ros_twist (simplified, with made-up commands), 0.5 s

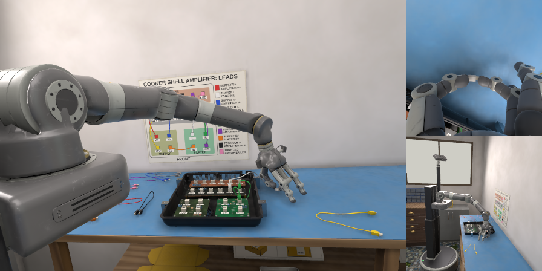R 761 -239 21, 10 -22 -97, -54 -83 14, 17, tips 0 -23 158, 30 95 176, 0 17 161, -30 95 176. Base. Camera -128 -424 437, 85 50 -19, 49 -87 -8

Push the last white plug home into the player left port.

twist: {linear: {x: -0.002, y: -0.022, z: 0.053}, angular: {x: 0.00, y: 0.00, z: 0.43}}
gripper: {position: 0.002}
thumb: {thumb_x: 0.000, thumb_y: 0.000, thumb_z: 0.000}
index: {index_x: 0.000, index_y: 0.000, index_z: 0.000}
middle: {middle_x: 0.000, middle_y: 0.000, middle_z: 0.000}
ring: {ring_x: 0.000, ring_y: 0.000, ring_z: 0.000}
cmd_vel: {linear: {x: 0.000, y: 0.000}, angular: {z: 0.000}}
